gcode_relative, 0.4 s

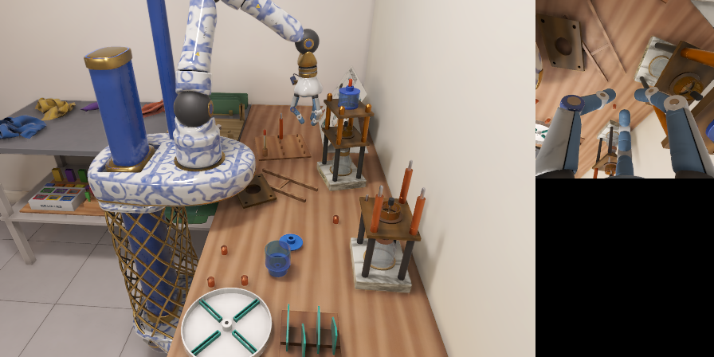R 402 176 267, 8 -2 -100, 99 7 8, 32, tips 0 -24 146, 21 12 146, -21 12 147. Base. Camera 368 -997 762, -8 84 -53, 100 9 -1

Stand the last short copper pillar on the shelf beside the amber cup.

G91 G1 X-30.8 Y89.7 Z-23.9 A0.3 B1.1 C-0.1 S32.3
